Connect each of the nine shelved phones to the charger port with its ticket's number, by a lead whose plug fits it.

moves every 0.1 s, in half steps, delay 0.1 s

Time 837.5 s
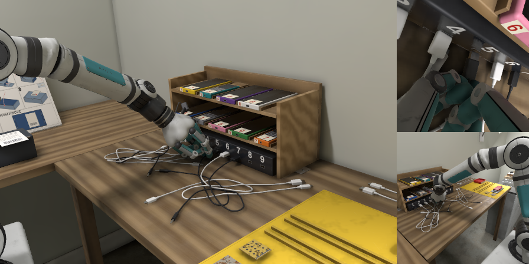C520 R496610508564576510522495403004t500497642i479507590m507511647r513502616l509491617e399519430

hold
R502498501
R503498502
hold
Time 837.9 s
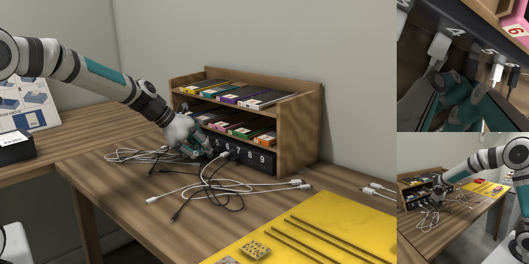C520 R497611509564576510522494403004t500497642i479507590m507511647r513502616l509491617e399520431

R503498499
R503496502
R503498504t500501499r499496496l502504496
R503498504
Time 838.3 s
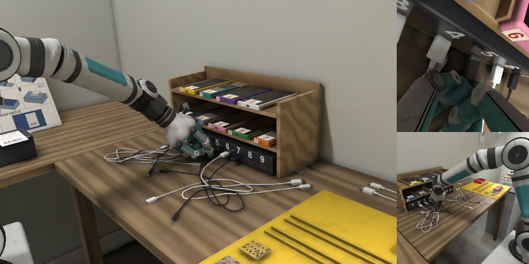C520 R497611509564576509522494403004t500497641i479507590m507512647r513502615l509492616e400520431

R503496506503500499500
R503492506t500502498
R506492506t500504497
R508492502502498501500t500505496
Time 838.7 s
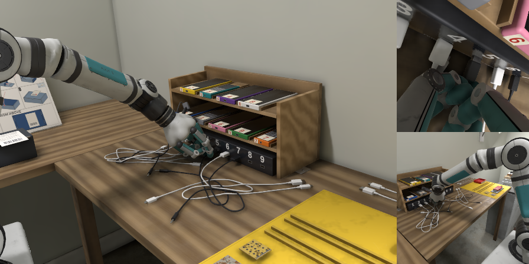C520 R497610510564576510521494402004t500497640i479507590m506512647r513502615l509492616e400520431

R508496502
hold
R506498501
hold
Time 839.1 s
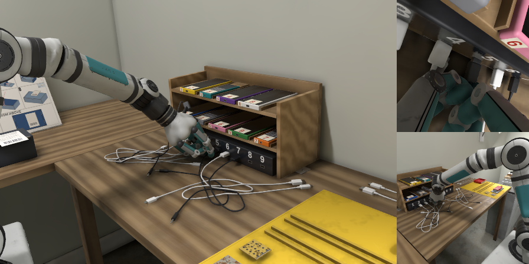C520 R498610510563577510522495403004t500498639i479507590m506513648r513502615l509492616e400520431

hold
hold
R504494505t500502498r498493494l503506494
R503492506
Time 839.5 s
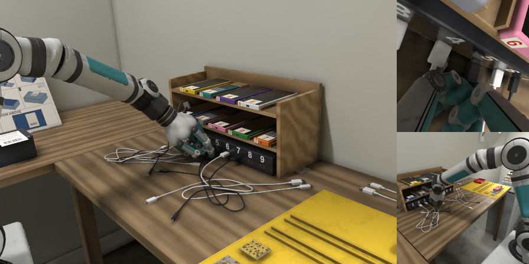C520 R498610510563577510522495403004t500498639i479507590m506513648r513502615l509492616e400520431

R503492506
R503494506t500502498
R504498505503500499500t500503498
R504500505t500504497
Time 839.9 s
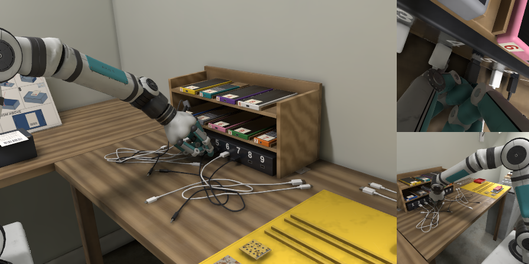C520 R497610511563577510522495403004t500498638i479507590m505514647r513502615l509492616e400520432

R506500506
R506500506
R506498506
R506496506
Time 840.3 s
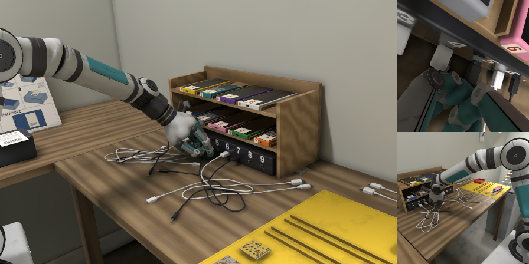C520 R497610512564577510521495402004t500499638i479507590m504515647r513503615l509492616e400520432

hold
R507496504
hold
hold
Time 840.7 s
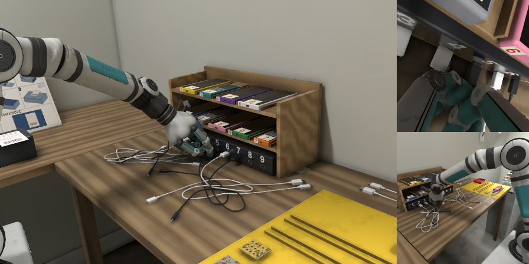C520 R497610512564576510521495402004t500499637i479507590m503516647r513503615l508492616e400520432

hold
R507496504
hold
R510496503
R512498502
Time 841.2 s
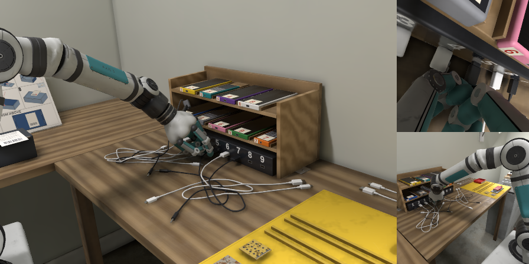C520 R498610512564577510521495402004t500500637i479507590m503516647r513503615l509492616e400520432

R511500504t500501500l503506494
R511502504t500502500
R512502507t500503499
Rt500503498
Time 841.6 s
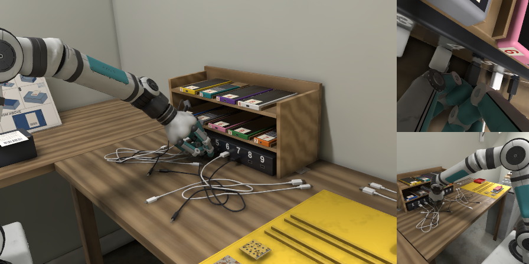C520 R498610512564577510521495402004t500500636i479507590m503516648r513503615l509492616e401521432

R511498509t500503498
Rt500504498l503506494
R514498508
hold
hold
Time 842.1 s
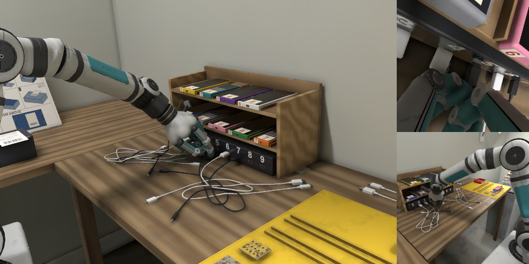C520 R498610512563577510521495402004t500500636i479507590m503516647r513503615l509493616e401521433

R514496508501498498500
R514496508499498497500
R513498505
R510502503498500499500
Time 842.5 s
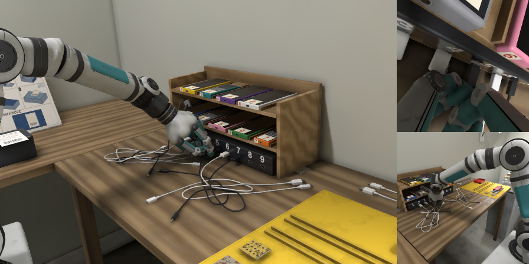C520 R498609512564576510522494403005t500501636i479507590m502516647r513503615l508493616e401521433

R508500502499500497500
R508502502499498497500
R507504504499498497500
R507504504498500499500
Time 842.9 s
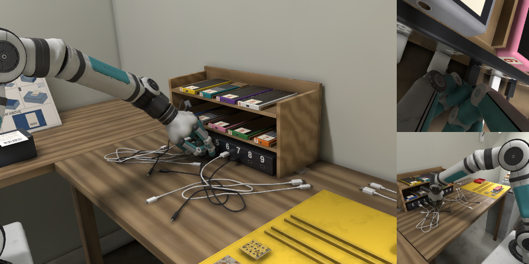C520 R499610513565575509522493403005t500501635i479507590m502516647r513503615l508493616e401521434

R508502507498500499500
R508500507497498496500
hold
R509500505498500499500
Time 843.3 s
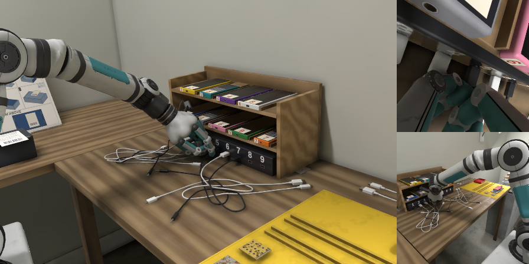C520 R499610513566574507521490403005t500501635i479507590m502516647r513504615l508493616e401521434

R510500503498500499500
R510500503499498497500
R510502503499498497500
R509504505
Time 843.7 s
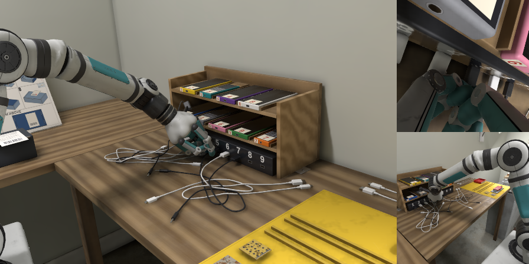C520 R499610513567574506521489403005t500501635i479507590m502516647r513504615l509493616e401521435

R509504505498498499500
R509502505
hold
hold
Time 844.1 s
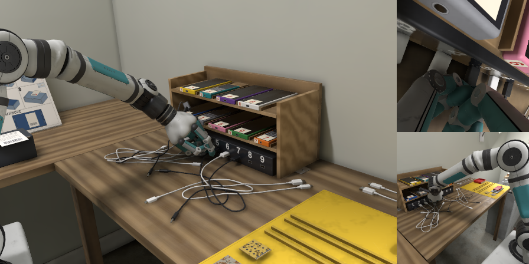C520 R499610513567574505521488403005t500502635i479507590m502516647r513504615l508493616e401522435

R508502502507500504500t500499501r499496497l502504496
R504502500511500509500t500497501
R503502499513500510500t500496502
R499502497513500510500t500497501
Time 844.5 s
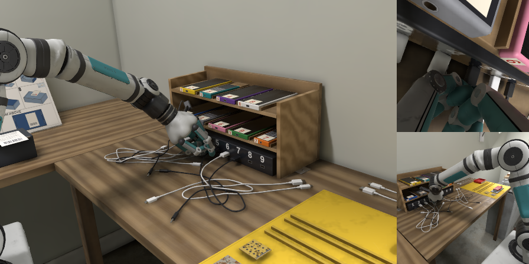C520 R499610512564576509522494403004t500500636i479507590m503516647r513504615l508493616e401521433

R497500496515498511500
R497498496513498510500t500501500l502504496
R497498498508500507500t500503500m500496499
hold
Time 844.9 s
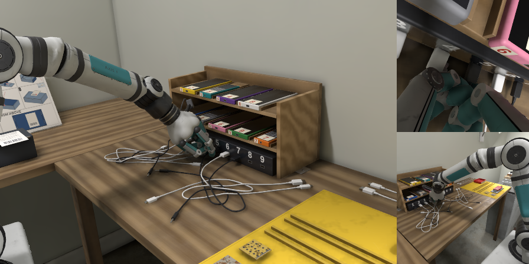C520 R498610512559579516522503402004t500498637i479507590m505514648r513504615l508493616e401520431

Rt500502500
Rt500501500
Rt500496501m501502500
Rt500496501
Rt500496501m502502500
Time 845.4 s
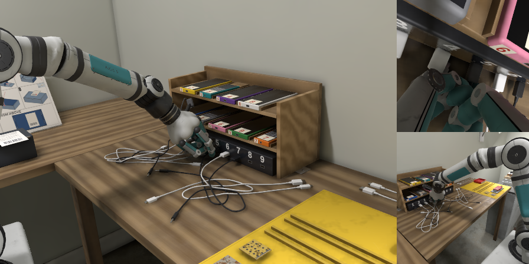C520 R498610512558579517522504402007t500497639i479507590m506516648r513504615l508493616e401520430

Rt500496501m502501500l502504496
Rt500496501m503501500
Rt500496501m503501500
Rt500496501m503501500
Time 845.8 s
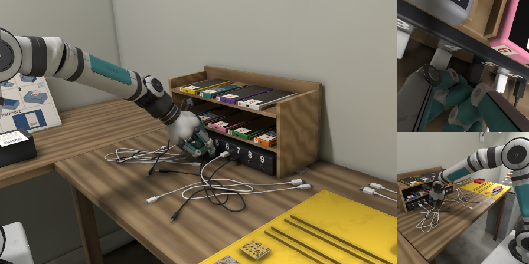C520 R498610512558579517522505402011t500493639i479507590m508518648r513504615l508493616e401520430

Rt500496501m503501500
Rm503501500
Rt500496501m502503501
Rt500496501m502505501
Rm500504501
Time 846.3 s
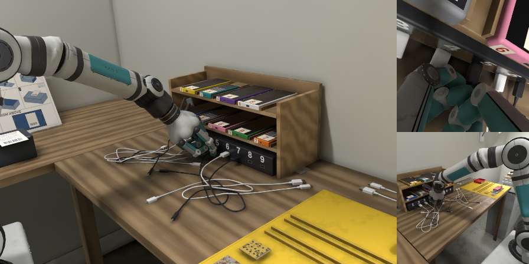C520 R498610512558579517522505403015t500491638i479507590m511520648r513504615l508493616e400520430

Rt500496501m499501500
R499500497500498500500t500486502r497485487l507512484
R495490493502490505500t500483502
R489478487504482514500t500484502m500499500
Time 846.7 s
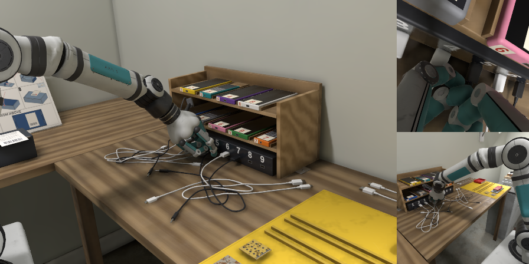C520 R498609512558580518523505403020t500485638i479507590m511522649r513503614l508493616e400519429

R488472484505480516500t500484500r497485487
R489470487504480514500t500494498m502499499
R492482493502486508500t500502498m503500499
R496492495t500506498m504500498
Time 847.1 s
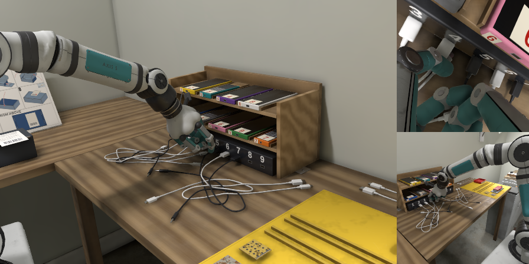C520 R495604510546584528536511407030t500468638i479507590m511521648r513503614l508493616e398518424

Rt500505499
hold
hold
R499500497m501500500
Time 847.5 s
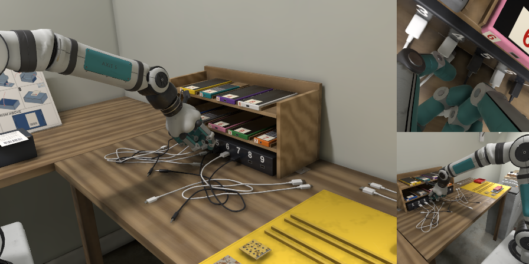C520 R495604510545585528537511408028t500474637i479507590m515521647r513503614l508493616e398518424

Rt500500501e504492505
Re506482506
Re510476508
R501500498t500500501e510472510
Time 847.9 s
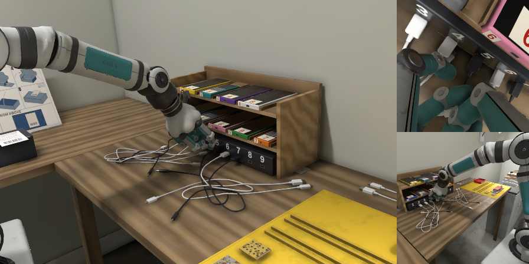C520 R495604510545585528537511408028t500474638i479507590m515521647r513503614l508493616e399514425

Re510468510
Re510466510
Rt500499501e512466511
R499498497e512468511
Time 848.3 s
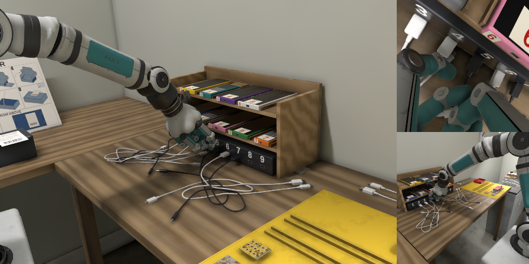C520 R495604510545585528537511408028t500474639i479507590m515521647r513503614l508493616e401509427

Rt500499501e510470510
R499498497t500499501e509476509
R499496497t500499502e508480507
Re504486505
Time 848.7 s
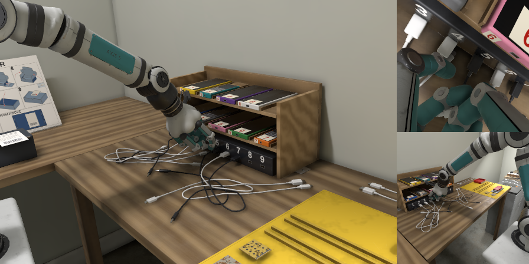C520 R495604510545585528537511408029t500473640i479507590m515521647r513503614l508493616e403503429

Rt500499502
Rt500498502
hold
Rt500498502
Rt500498502
